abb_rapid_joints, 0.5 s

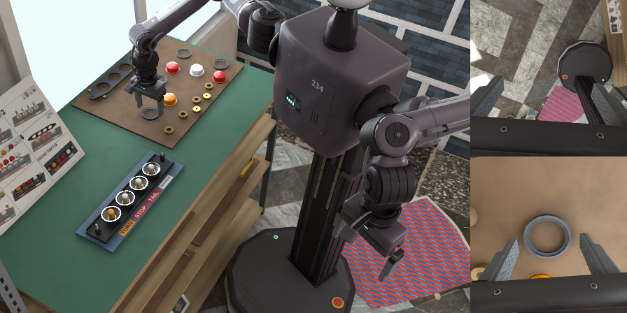R joints 91 104 -119 97 -62 -4 58, 265 -560 36, 0 0 -100, 41 -91 0, 76. L joints 13 139 2 119 -77 50 120, 339 381 409, 0 0 -100, 0 -100 0, 110. Torso joints 825. Base. Camera 889 632 1247, -44 -51 -74, -79 61 5
T_ROB_R: MoveAbsJ [91.5,104.1,-119.4,97.4,-62.2,-3.9,58.3], vmax, fine, tool0;
T_ROB_R: g_MoveTo 76.3;
T_ROB_L: MoveAbsJ [13.1,138.9,2.3,119.4,-77.4,49.9,120.3], vmax, fine, tool0;
T_ROB_L: g_MoveTo 110.0;
Set_torso [825.4];
Set_base [0.0,0.0,0.0];

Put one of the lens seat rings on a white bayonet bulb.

T_ROB_R: MoveAbsJ [91.5,103.8,-119.4,97.7,-62.2,-4.0,58.8], vmax, fine, tool0;
